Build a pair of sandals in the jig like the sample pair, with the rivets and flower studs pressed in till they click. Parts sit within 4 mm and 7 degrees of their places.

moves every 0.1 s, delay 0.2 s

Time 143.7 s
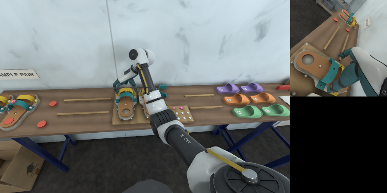C545 R480616380501600500400501497096t515490623i523604625m507605625r491540566l478539560e524602315 E470540

R521504509503519497500
R522504510503519497500
R522503510503519496500
R522503510503519496500
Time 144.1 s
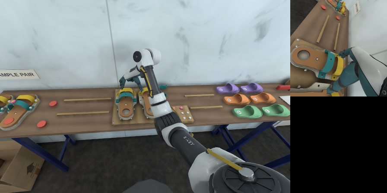C545 R490617385507600504404505527096t515489623i523605625m507605625r491540566l478539560e529606313 E470540

R521503510504519497500
R522504510504519497500
R522504510503518496500
R521503510503518496500
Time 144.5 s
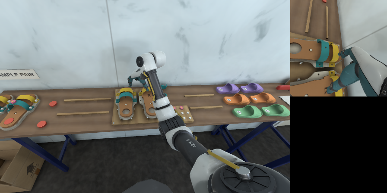C545 R499619389512599506416508553096t515489623i523605625m507605625r491540566l478539560e533609311 E470540

R521503510503519497500
R521503510504519497500
R521504510504518496500
R522504510503519496500
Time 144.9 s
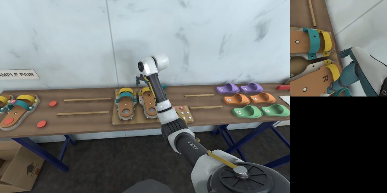C545 R507621394518598505431509572096t515489623i523605625m507605625r491540566l478539560e535611309 E470540

R521503510503519497500
R521503510504519497500
R522503511504519496500
R522503511503518496500
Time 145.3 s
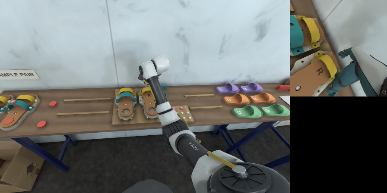C545 R517623398523597504453508588096t515489623i523605625m507605625r491540566l478539560e535612309 E470540

R521503510503518497500
R521503510504519497500
R522504510504519496500
R522504511503519496500
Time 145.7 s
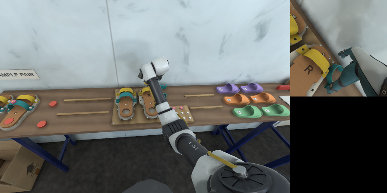C545 R526625403528596501479505598096t515489623i523605625m507605625r491540566l478539560e535611310 E470540

R520504510503518496500
R518504509503516497500
R512509505502511498500
R507511502
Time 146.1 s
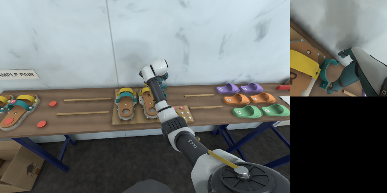C545 R536628408533594496508501600096t515489623i523605625m507605625r491540566l478539560e534608312 E470540

R502508500501501499500
hold
hold
hold
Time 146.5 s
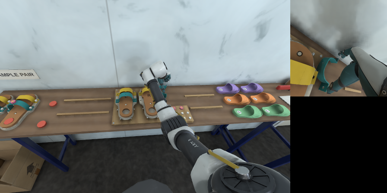C545 R538632409534594496513500599096t515489623i523605625m507605625r491540566l478539560e534608312 E470540

hold
R500508499
R501518499500501501500
R502523498
R501519499
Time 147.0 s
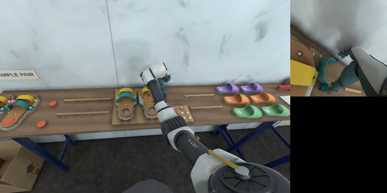C545 R538634409534594496513500599096t515489623i523605625m507605625r491540566l478539560e534609311 E470540

R500511499
hold
R499498498
Rt500505501i500495501m500495500
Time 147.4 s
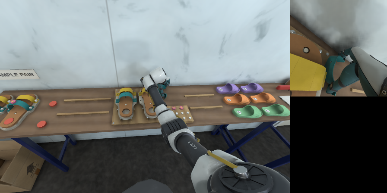C545 R538642409533594495513500599096t515489623i523605625m507605625r491540566l478539560e534610310 E470540

hold
Rt500506501i500495501
Rt500505500i500496500m500495500
Rt500504500i500496500m500495500
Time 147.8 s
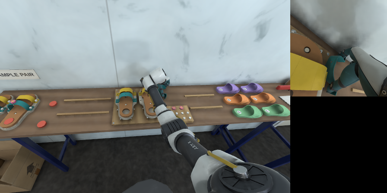C545 R538642409533594495513500599091t515494624i523600626m507601625r491540566l478539560e534611310 E470540

Rt500504500m500495500
Rt500504500i501497500m500495500
Rt500504500i501497500m500495500
Rt500499500i500497500m500501500
